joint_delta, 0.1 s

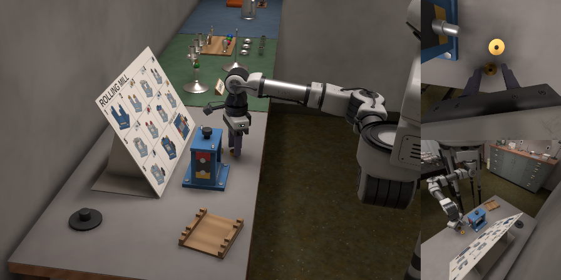R joints 80 88 -85 91 -92 95 -29, 696 -313 27, 0 0 -100, 65 -76 0, 45. Torso joints 607. Base. Camera 227 910 788, 36 -79 -49, -91 -42 1

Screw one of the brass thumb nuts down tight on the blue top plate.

R501494493502494494500500 B500500500
